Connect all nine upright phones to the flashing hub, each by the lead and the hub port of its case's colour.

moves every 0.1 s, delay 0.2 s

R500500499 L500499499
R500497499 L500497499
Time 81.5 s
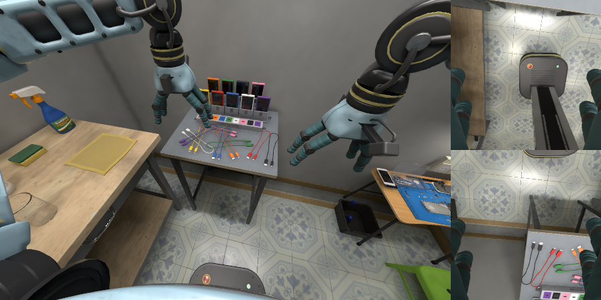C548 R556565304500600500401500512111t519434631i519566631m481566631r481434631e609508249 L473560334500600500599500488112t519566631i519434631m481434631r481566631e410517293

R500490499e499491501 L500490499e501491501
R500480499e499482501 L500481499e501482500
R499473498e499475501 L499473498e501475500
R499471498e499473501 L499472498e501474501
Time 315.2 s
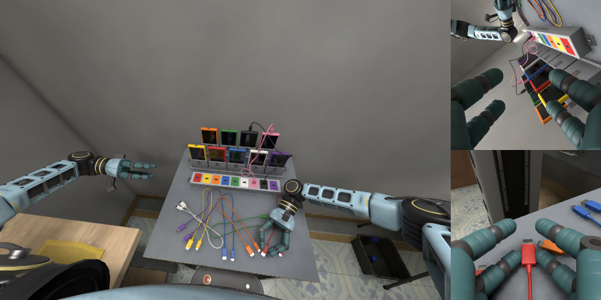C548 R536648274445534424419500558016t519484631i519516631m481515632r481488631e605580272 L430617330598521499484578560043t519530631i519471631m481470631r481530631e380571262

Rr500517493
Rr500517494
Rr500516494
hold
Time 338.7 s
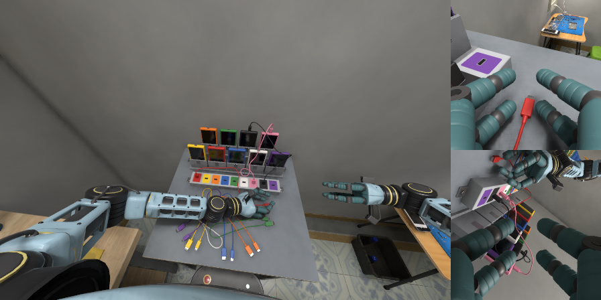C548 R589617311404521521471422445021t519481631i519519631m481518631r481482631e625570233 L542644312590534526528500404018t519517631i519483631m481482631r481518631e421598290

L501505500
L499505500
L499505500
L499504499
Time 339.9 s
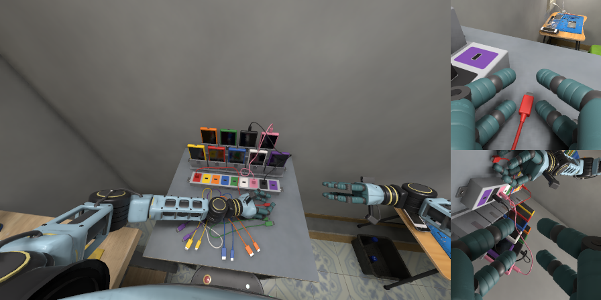C548 R589617311404521521471422445021t519481631i519519631m481518631r481482631e625570233 L543647313590534526527500404018t519517631i519483631m481482631r481518631e423600288

hold
Lt500498501i500502500m500513498r500486497
Lm500519493r500481493
Lt500498500
Lm500522489r500478489
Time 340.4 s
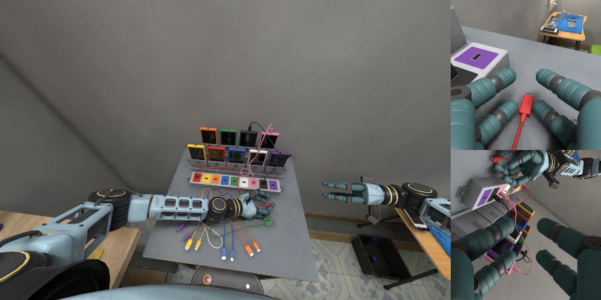C548 R588617311404521521471422445021t519481631i519519631m481518631r481482631e625570233 L543647312590534526527500404016t519516631i519484631m481488631r481512630e423600288

Lm500522489
Lm500522488
hold
hold
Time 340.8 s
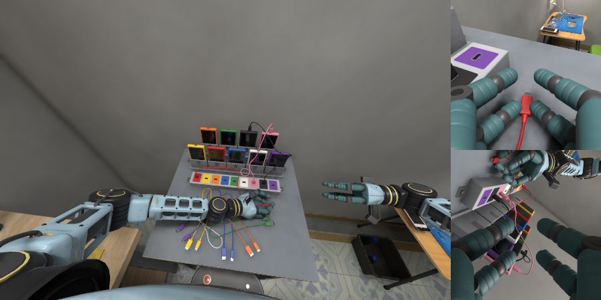C548 R588617311404521521471422445021t519481631i519519631m481518631r481482631e625570233 L543647312590534526527500404014t519515631i519484631m481489630r481512630e423600288

Lr500478488
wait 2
Rt500489500i500511500m500511500r500489500 L500485500
L499470499502501500500e497474523
Rt500491500m500509500 L499452496508508499500e492462530
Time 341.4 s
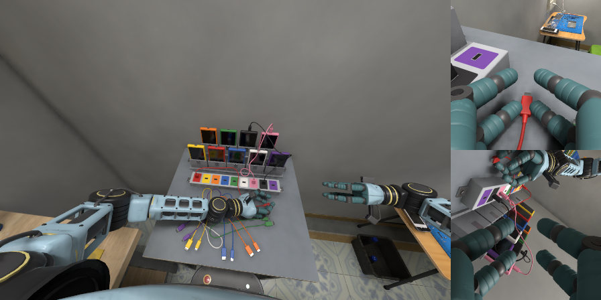C548 R588617311404521521471422445024t519480631i519520632m481520631r481480631e625570233 L543647313590534526527500404014t519515631i519484631m481489630r481512630e422600289

L497442492516516498500e488456529
L494440490523524498500e484455524
L489444490528529499500
L483452492530531502500
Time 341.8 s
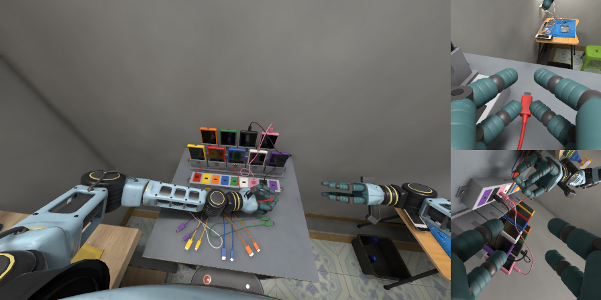C548 R588617311404521521471422445042t519471631i519529632m481529631r481471631e625570233 L542629311594530517514514402014t519515631i519485631m481489630r481512630e419586298

L478459495531531505500
L474466500531530508500
L470471504531530510500
L466476509531529513500e486460503
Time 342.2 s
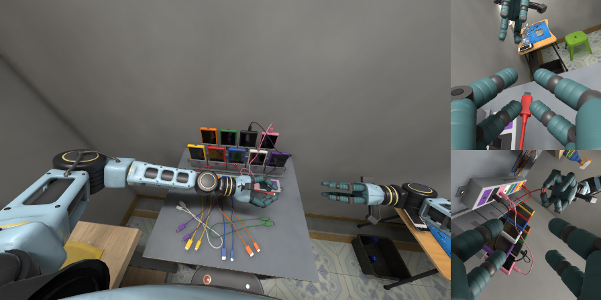C548 R589617311404521521471422445042t519471631i519529632m481529631r481471631e625570233 L536615308595532495480546414014t519515631i519485631m481489630r481512630e412572302

L462480514532527516500
L459484520532525519500
L457486525532523521500
L455489531531521524500
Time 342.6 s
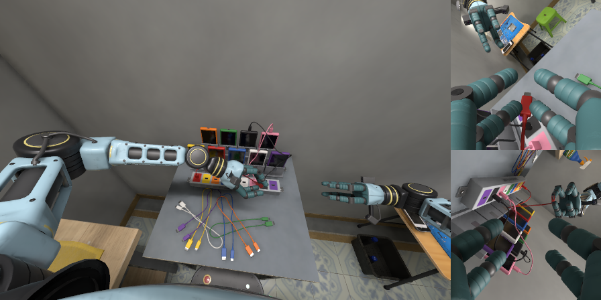C548 R589617311404521521471422445042t519471631i519529632m481529631r481471631e625570233 L525608312584551482448566446014t519515631i519485631m481489630r481512630e407559302

L453490536531518526500e499459498
L452491542531515528500
L451491546531512529500
L452491549531509531500
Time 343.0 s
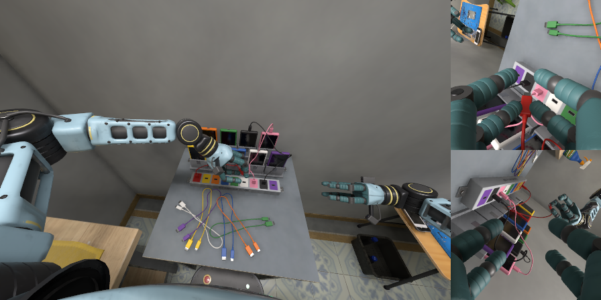C548 R589617311404521521471422445042t519471631i519529632m481529631r481471631e626570233 L509605324562577489422560484014t519515631i519485631m481489630r481512630e406545301

L453491551531506532500
L456493552531502533500e517467501
L463495551530499531500e523470504
L482503540522498523500
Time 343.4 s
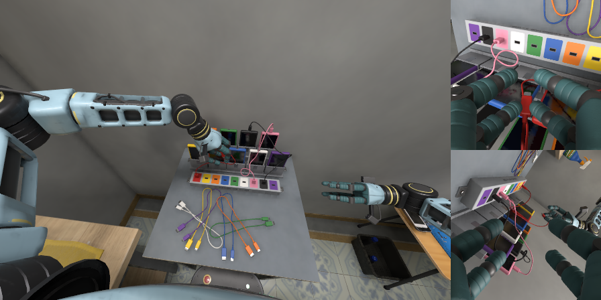C548 R589617311404521521471422445042t519471631i519529632m481529631r481471631e626570233 L493603341532594515405531508014t519515631i519485631m481489630r481512630e408535300

L500510527
L508511514
hold
L501503501
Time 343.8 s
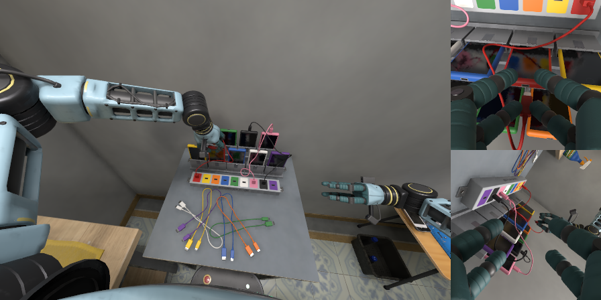C548 R589617311404521521471422445042t519471631i519529632m481529631r481471631e625570233 L490606352513594532401510510014t519515631i519485631m481489630r481512630e416531303

hold
hold
hold
hold
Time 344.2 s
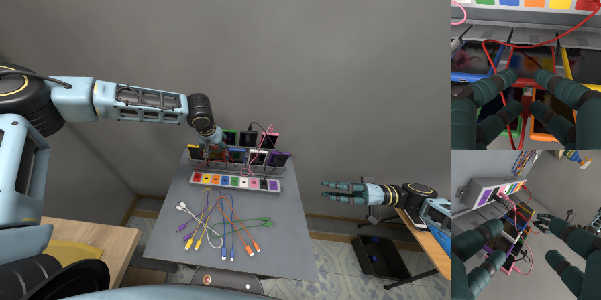C548 R589617311404521521471422445042t519471631i519529632m481529631r481471631e626570233 L491607353512594533401510510014t519515631i519485631m481489630r481512630e417531304

hold
R498499499
hold
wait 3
L499501499500498500500
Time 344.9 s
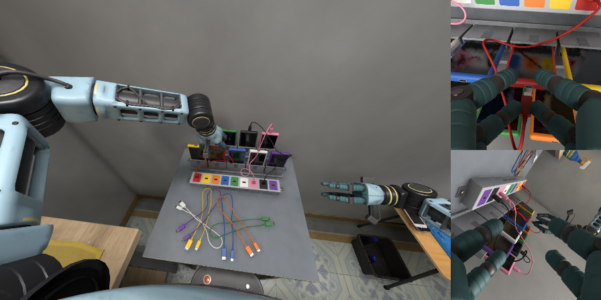C548 R588617311404521521471422445042t519471631i519529632m481529631r481471631e625570233 L491607353512594533401510510014t519515631i519485631m481489630r481512630e417532304

L499502499500496501500
L499504500500496501500
L499505500
L499505499
L499505499
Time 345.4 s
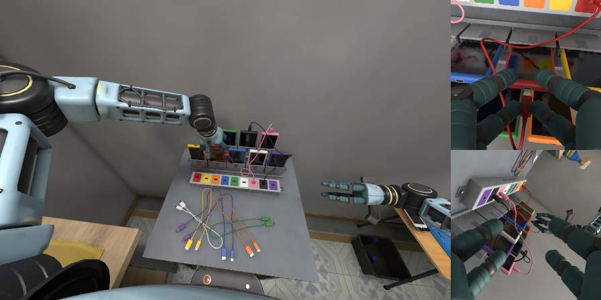C548 R588617311404521521471422445042t519471631i519529632m481529631r481471631e625570233 L491608353510594533401509506014t519515631i519485631m481489630r481512630e418532304

L499505499
L499504499
L499504499
L499505500
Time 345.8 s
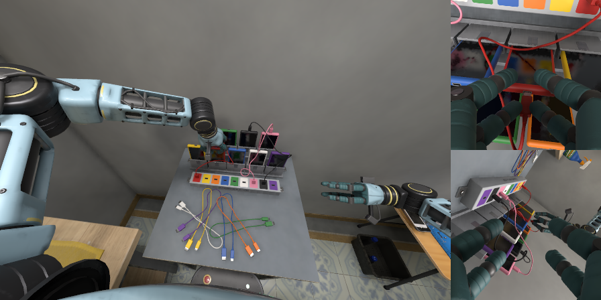C548 R588617311404521521471422445042t519471631i519529632m481529631r481471631e625570233 L491609353510594534401509506014t519515631i519485631m481489630r481512630e419532305

hold
hold
hold
L499503500499498499500
L500502500497495499500
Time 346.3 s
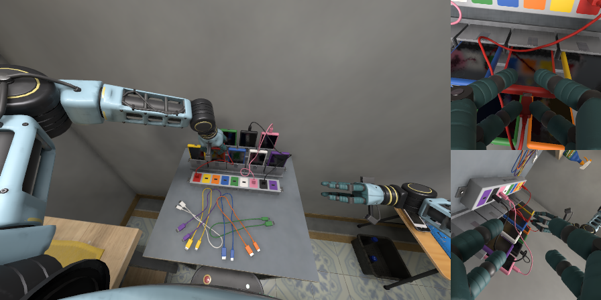C548 R588617311404521521471422445042t519471631i519529632m481529631r481471631e625571233 L491610353510593534401509506014t519515631i519485631m481489630r481511630e419533306

L500502500496496498500
L498502501497502499500
L497503500498508499500
L496503500499511500500
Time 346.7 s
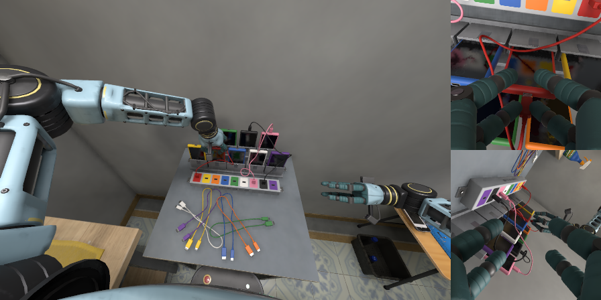C548 R588617311404521521471422445042t519471631i519529632m481529631r481471631e625571233 L491610353510594532401510502014t519515631i519485631m481489630r481511630e419533306

L497504500
L499505500499501500500
L500505500499496500500
hold
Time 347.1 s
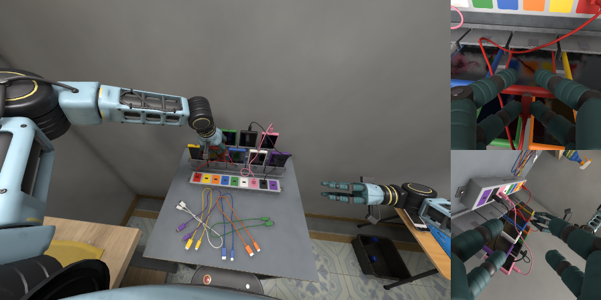C548 R588617311404521521471422445042t519471631i519529632m481529631r481471631e626571233 L490610353513594531401510512014t519515631i519485631m481489630r481511630e417534305

L500505500499497500500
hold
L499504499
hold
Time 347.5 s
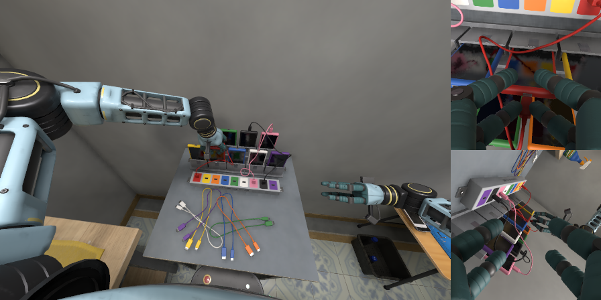C548 R588617311404521521471422445042t519471631i519529632m481529631r481471631e625571233 L491610354512594531401510507014t519515631i519485631m481489630r481511630e418534306

Lm500517492r500483492
L499502500500500500500m500506498r500494498
L499500500t500501500i500499500m500499500r500501500e502497500
L499499500t500502500i500497500m500498500r500502500
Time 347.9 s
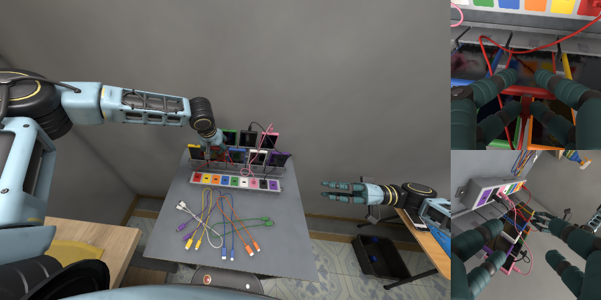C548 R588617311404521521471422445042t519471631i519529632m481529631r481471631e625571233 L491610353512594531401510507014t519515631i519485631m481488630r481511630e418534306

L499498499500500500500r500502500
L499495500501501503500
L499491500502502505500
L499489501502503508500
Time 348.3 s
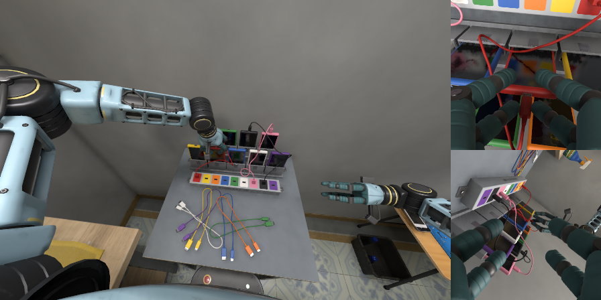C548 R588617311404521521471422445042t519471631i519529632m481529631r481471631e625570232 L491610353512594531401510507018t519517631i519482631m481486630r481514630e419533305

L498490501502503508500
L498493501501503506500
Lm500498500r500502500
Lt500501500m500497501r500503501
